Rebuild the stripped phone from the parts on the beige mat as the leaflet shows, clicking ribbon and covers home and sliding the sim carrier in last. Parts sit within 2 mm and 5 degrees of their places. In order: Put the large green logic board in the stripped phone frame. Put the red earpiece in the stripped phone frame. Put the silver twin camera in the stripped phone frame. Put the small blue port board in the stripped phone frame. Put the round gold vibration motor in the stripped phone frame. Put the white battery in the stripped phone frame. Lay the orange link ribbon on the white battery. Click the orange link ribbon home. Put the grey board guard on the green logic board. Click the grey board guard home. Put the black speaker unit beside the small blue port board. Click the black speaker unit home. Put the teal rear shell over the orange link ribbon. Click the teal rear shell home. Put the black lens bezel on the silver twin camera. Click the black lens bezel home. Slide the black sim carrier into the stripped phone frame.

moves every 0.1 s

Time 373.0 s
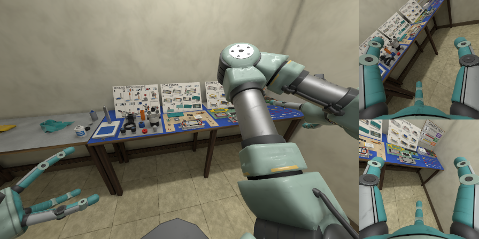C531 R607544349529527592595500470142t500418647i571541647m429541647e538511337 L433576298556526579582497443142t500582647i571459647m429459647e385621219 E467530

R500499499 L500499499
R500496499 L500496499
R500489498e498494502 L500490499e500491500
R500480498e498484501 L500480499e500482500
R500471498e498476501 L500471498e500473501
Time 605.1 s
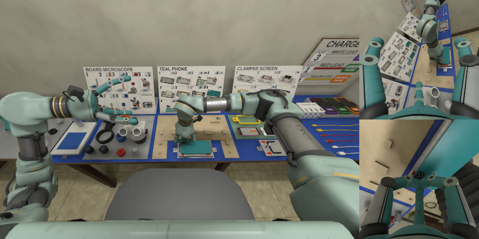C550 R506637332498600501507501400000t500495631i506504631m495504631e575568321 L458569325590526536537497407142t500582647i571459647m429459647e385612270 E500549

R520494513510503520500t500486501i508506500m492506500
R529494519514506528500t500482503i513509502m486509502
R536494524518508533500t500486503
R542495529520511535500t500494501m493504502
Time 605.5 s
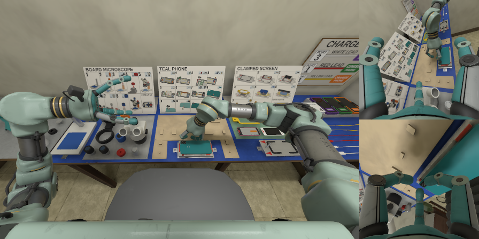C550 R513635339469594516498517401026t500478633i517512632m482512632e595575312 L458569325590526535537497407142t500582647i571459647m429459647e384612270 E500549

R548496534521513533500t500500499i502501501
R554498540520515529500t500501500
R560500546516517522500i500499500m500499500
R562502550509518512500t500501500
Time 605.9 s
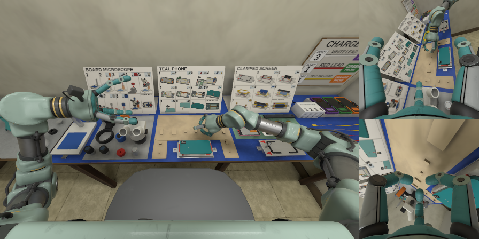C550 R529635353448575541475532409027t500479633i518512632m482512633e617586291 L458569325590526536537497407142t500582647i571459647m429459647e384612270 E500549

R562504552499519501500m501499500
R559506552489518491500i499499500m501499500
R554507550480517484500
R547509545474515478500t500501500i499499500m501499500
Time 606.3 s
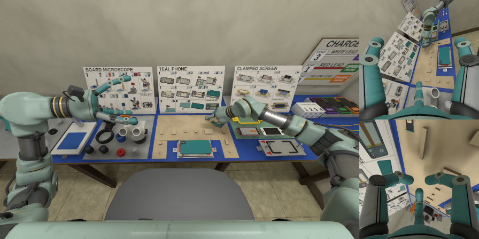C550 R549638370463584540460524412025t500479632i518511632m482511632e618583292 L458569325590526536537497407142t500582647i571459647m429459647e384612270 E500549

R540509538471512476500
R532510531471509476500i500499500
R526510525473508478500
R521511520477506481500
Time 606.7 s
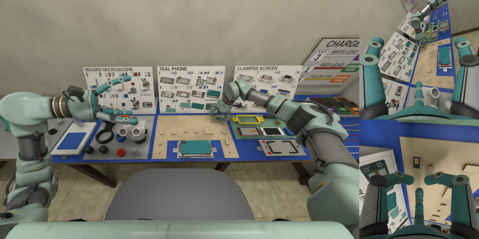C550 R560643379489599513454507411024t500480633i517510632m483510632e602574308 L458569325590526536537497407142t500582647i571459647m429459647e384612270 E500549

R516511515482504485500
R510508509489502490500
R505504504494501495500
R503501500
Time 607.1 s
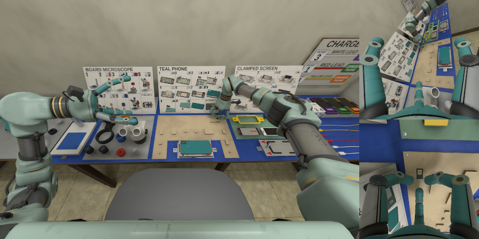C550 R564646382500600500453500412024t500480633i517510632m483510632e588571316 L458569325590526536537497407142t500582647i571459647m429459647e384612270 E500549

hold
hold
hold
R499504498501501500500
R499509497
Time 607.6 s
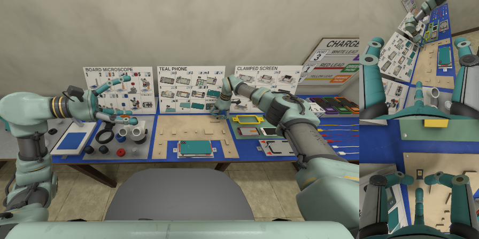C550 R564646382500600500452500412024t500480633i517510632m483510632e587571317 L458569325590526536537497407142t500582647i571459647m429459647e384612270 E500549

R499512497501501500500
R500512497
R500511498
R500509498
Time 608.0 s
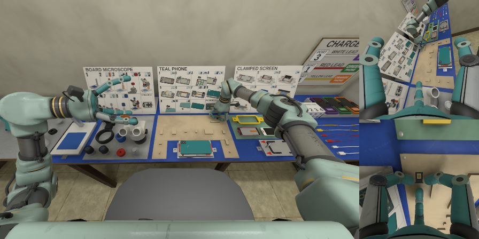C550 R564650382500600500451500413024t500480633i517510632m483510632e586574316 L458569325590526536537497407142t500582647i571459647m429459647e384612270 E500549

R500506499
hold
hold
hold
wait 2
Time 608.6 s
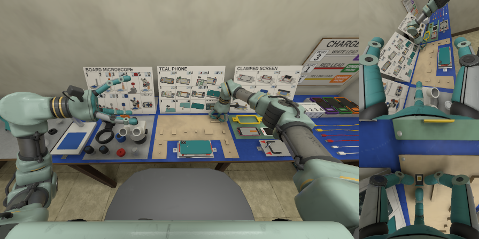C550 R563652382500600501451500413024t500480633i518510632m483510632e585575316 L458569325590526536537497407142t500582647i571459647m429459647e384612270 E500549

R500499498
hold
Rm499499500
R500499498
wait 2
Rt500505500i496498500m504498500
hold
Ri496498500m504498500
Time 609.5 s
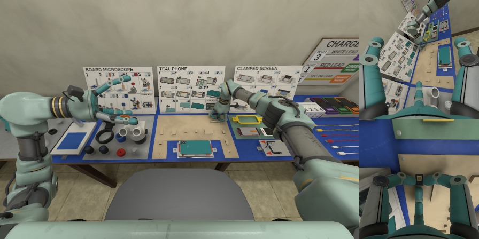C550 R563652382500600501451500413017t500484633i515509632m486508632e586575316 L458569325590526536537497407142t500582647i571459647m429459647e384612270 E500549

Ri498499500m504498500
Rt500500499i499500500m501500500
Rt500502498i496498498m502499498
Rt500504497i494497496m504498496
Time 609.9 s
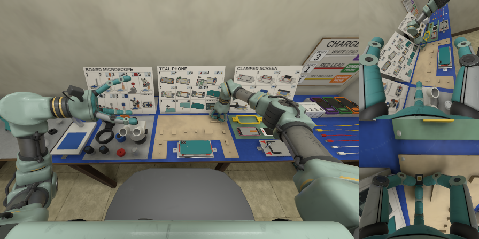C550 R563652382500600500451500413014t500484632i514509632m488506631e586575316 L458569325590526536537497407142t500582647i571459647m429459647e384612270 E500549

Rm504498497
Rt500504498i495495496
R500498498501500500500i496495497m502499499
R497492497505498501500
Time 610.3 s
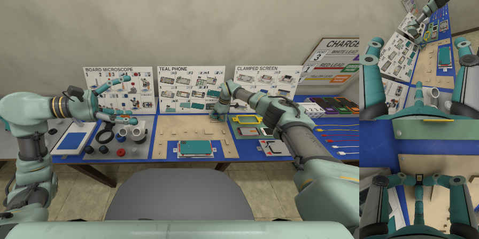C550 R563652382500600501452501413013t500484632i514509632m490506630e586575316 L458569325590526536537497407142t500582647i571459647m429459647e384612270 E500549

R494485496511494502500
R489483493519487503500
R485485491526479503500
R481489489529472501500
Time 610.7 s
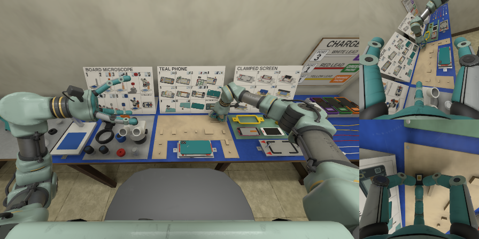C550 R560648381496598521465519408013t500484633i514509632m490506630e597574311 L458569325590526536537497407142t500582647i571459647m429459647e384612270 E500549

R478491488529467499500
R475493488526464496500
R473495488522462492500
R472496489516460488500i496494496m500499500
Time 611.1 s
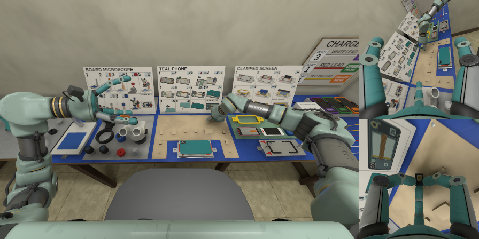C550 R551646378488589545504545411013t500484633i514509632m490506630e607577304 L458569325590526536537497407142t500582647i571459647m429459647e384612270 E500549

R472498489510459485500i496495497m500500501e494489508
R472499490502459482500t500503498i497495498m499500502e483483517
R473500491495459481500m501500500
R473501493488461480500
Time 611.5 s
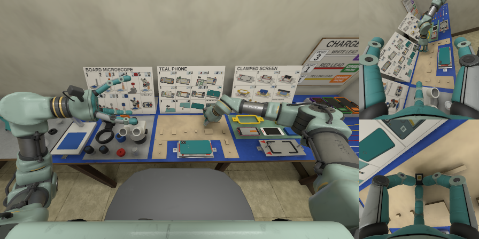C550 R543646375486590540551542425013t500484633i514509633m490506631e604572307 L458569325590526536537497407142t500582647i571459647m429459647e384612270 E500549

R475502494483463480500t500504498i497495497
R476505494477466481500
R477507495473469483500i496495496
R481509495476477487500
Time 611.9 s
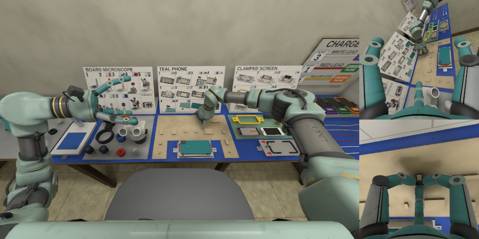C550 R535649373495599512581511443013t500484633i514509633m490506631e588566317 L458569325590526536537497407142t500582647i571459647m429459647e384612270 E500549

R486511496482485492500t500504497i496494496m501499499
R492509497t500505497m502499498
Rm501499499
hold
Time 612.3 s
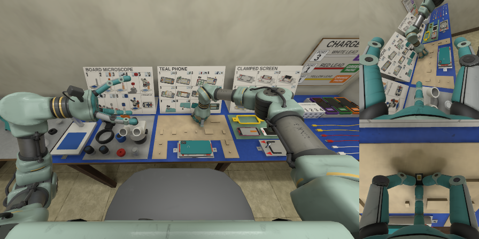C550 R533652372500600500587500450013t500484633i514508633m490506630e575566321 L458569325590526536537497407142t500582647i571459647m429459647e385612270 E500549

hold
hold
hold
Rt500502498i498496498
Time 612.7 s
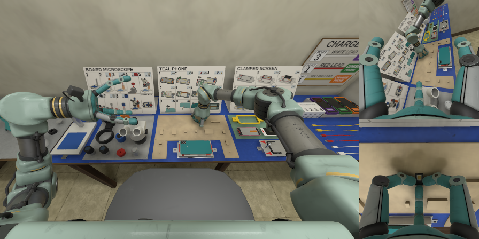C550 R533652372500600500587500450013t500484633i514508633m490506631e575567321 L458569325590526536537497407142t500582647i571459647m429459647e384612270 E500549

Rt500501500i500499500m501500500
Rt500499500i501501500m499501500
Rt500497500i503502500m497502500
Rt500495500i504502500m496502500
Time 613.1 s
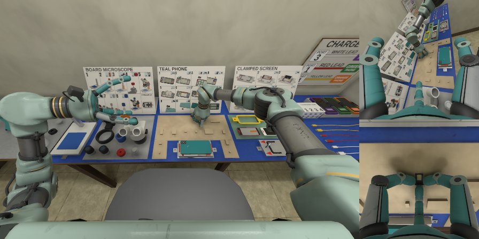C550 R533652372500600500587500450017t500482633i516509633m489507631e575567321 L458569325590526536537497407142t500582647i571459647m429459647e384612270 E500549

Ri502501500
Rt500498500
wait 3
R501498498
R501497498
R501492499501502500500
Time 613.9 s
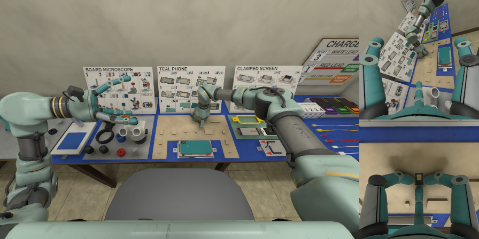C550 R533652372500600500587500450021t500479633i517510633m487508631e575567321 L458569325590526536537497407142t500582647i571459647m429459647e384612270 E500549

R501485500503508500500t500501500m497501501
R501481500506517501500m497502501
R501482500510528502500m497502501
R501486500513537504500m498501501
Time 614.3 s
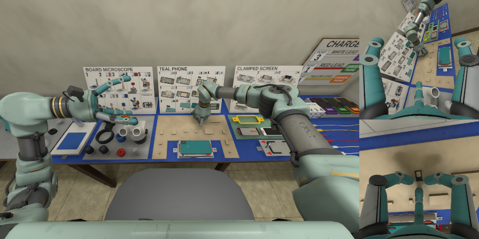C550 R533647373500600506578504438023t500480633i517510633m484509631e579564321 L458569325590526536537497407142t500582647i571459647m429459647e384612270 E500549

R501491500515542506500m499501501
R501493501516544508500
R500495501516544510500
R500497501516543511500
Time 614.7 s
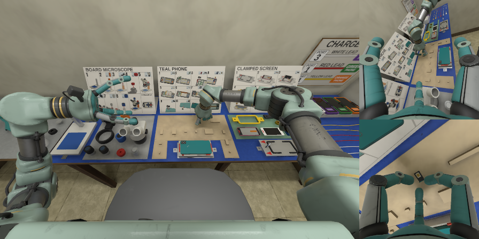C550 R533645374499597523541521411023t500480633i517510633m483510632e585564319 L458569325590526536537497407142t500582647i571459647m429459647e384612270 E500549

R500498501515539512500
R500498500512531511500
R500499500507520508500
hold
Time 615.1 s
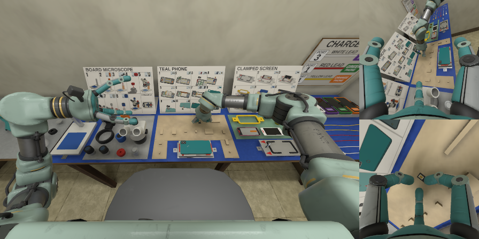C550 R533645375499593537504537407023t500480633i517510633m483510632e589568316 L458569325590526536537497407142t500582647i571459647m429459647e384612270 E500549

R501499499
hold
hold
R500504499
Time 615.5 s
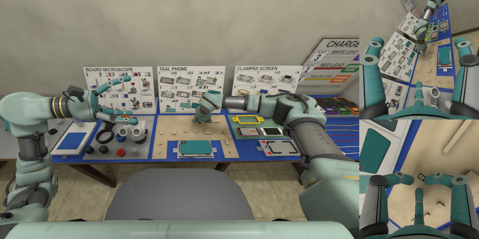C550 R533645375499593537500537407023t500480633i517510633m483510632e590569316 L458569325590526536537497407142t500582647i571459647m429459647e384612270 E500549

R500510499500499499500
R500514499
R501513500
R501511499
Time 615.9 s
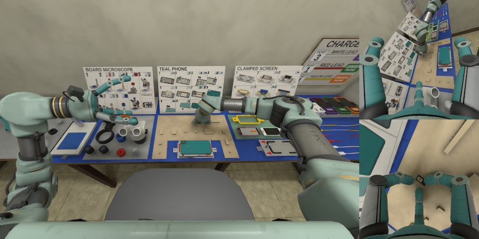C550 R533649375500593537501537407023t500480633i517510633m483510632e589571316 L458569325590526536537497407142t500582647i571459647m429459647e384612270 E500549

R500509499
R500506499
hold
hold
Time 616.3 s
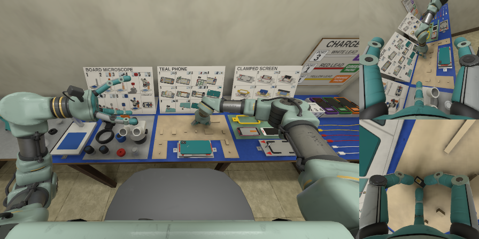C550 R532651375500593537501537407023t500480633i517510632m483510632e588573316 L458569325590526536537497407142t500582647i571459647m429459647e384612270 E500549

Rm499500501
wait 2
R501502500501500501500t500505500i496498501m503498501
hold
Rt500505500m504498501
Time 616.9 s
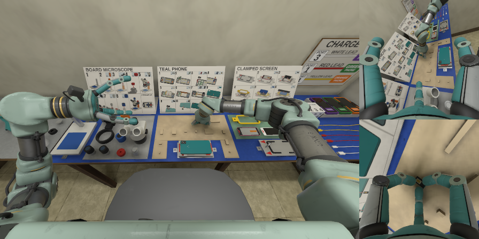C550 R532651375499593538501538407016t500484633i514508632m485508632e588573316 L458569325590526536537497407142t500582647i571459647m429459647e384612270 E500549

Rt500504500i496498500m504498500
Rt500504500i500501500m500501500
Rt500500499i498500499m502500499
Rt500500498i495498497m505498497
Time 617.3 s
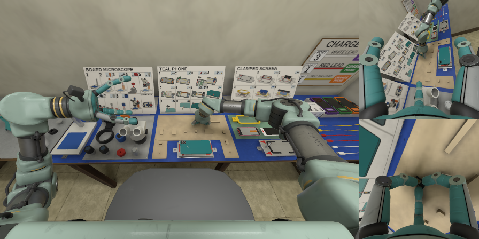C550 R532651375499593538501538407013t500487632i514507632m486507632e589573316 L458569325590526536537497407142t500582647i571459647m429459647e384612270 E500549

R501502499t500500498
Rt500501499
hold
R502498499
R502494499
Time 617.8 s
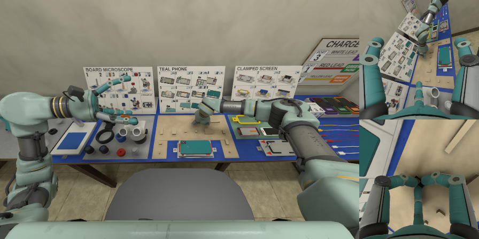C550 R532651375499593538501538407012t500488631i514505632m486506632e589573316 L458569325590526536537497407142t500582647i571459647m429459647e384612270 E500549

R502491500
R501489499
R500490499
hold
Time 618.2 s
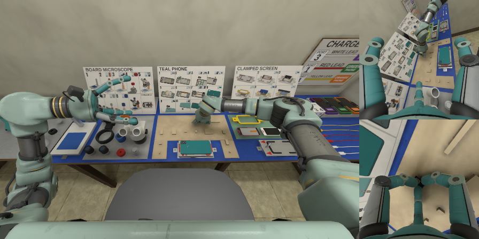C550 R533649375499593538501538407012t500488631i514505632m486506632e589572316 L458569325590526536537497407142t500582647i571459647m429459647e384612270 E500549

hold
hold
hold
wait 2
Rt500495503i497500498m504500498
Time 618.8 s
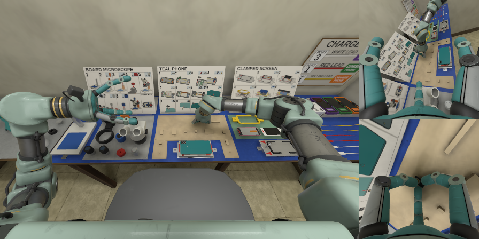C550 R533648375499593538501538407012t500488631i514505632m486506632e589571316 L458569325590526536537497407142t500582647i571459647m429459647e384612270 E500549

Rt500495504
Rt500494504
Rt500494504
Rt500494503
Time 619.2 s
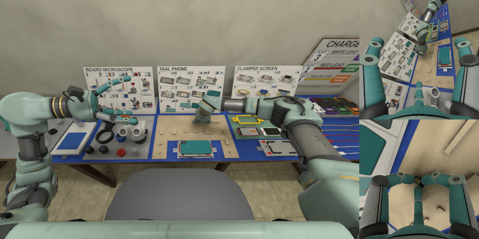C550 R533648375499593538501538407018t500480636i514506632m486506632e589571316 L458569325590526536537497407142t500582647i571459647m429459647e384612270 E500549

Rt500494503
Rt500494503
Rt500494503
hold
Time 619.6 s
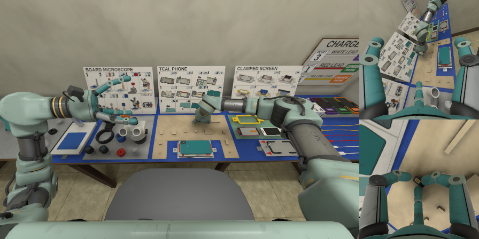C550 R533648375499593538501538407023t500473640i514506632m486506632e589571316 L458569325590526536537497407142t500582647i571459647m429459647e384612270 E500549

hold
R501487499
R500476496
R496468486
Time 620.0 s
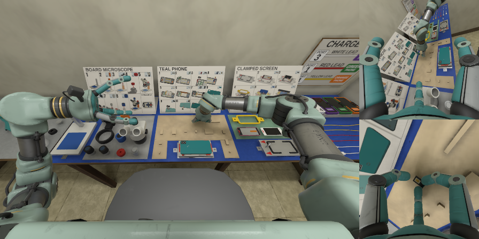C550 R532644375499593538501538407023t500471640i514506632m486506632e590570316 L458569325590526536537497407142t500582647i571459647m429459647e384612270 E500549

R492469471
R487478455
R483487443
R480495436499501500500
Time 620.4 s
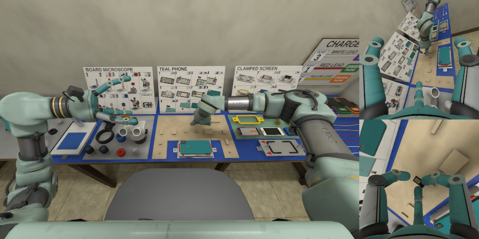C550 R528638361499592538501538408023t500471640i514506632m486506632e592565316 L458569325590526536537497407142t500582647i571459647m429459647e384612270 E500549

R479498434
R479499433499500501500
R479499433
R479499433e478503508
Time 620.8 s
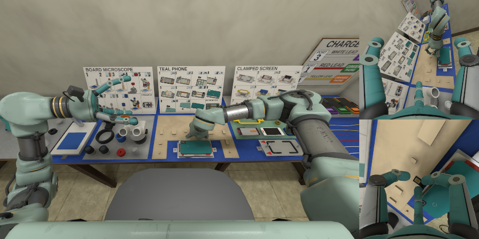C550 R521638340498593538501538407023t500471640i514506632m486506632e590565316 L458569325590526536537497407142t500582647i571459647m429459647e384612270 E500549

R479499433499500500500e471501511
R478498433e464498514
R480499435499500500500e457496514
R484504446499500500500e458496512
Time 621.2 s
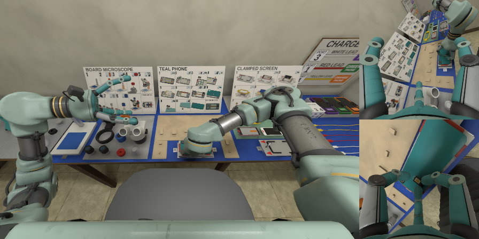C550 R514637319498593537501537407023t500471640i514506632m486506632e580565321 L458569325590526536537497407142t500582647i571459647m429459647e384612270 E500549

R488510459e461494510
R494516475e470493507
R498518488e479491505
R500514495e488494503
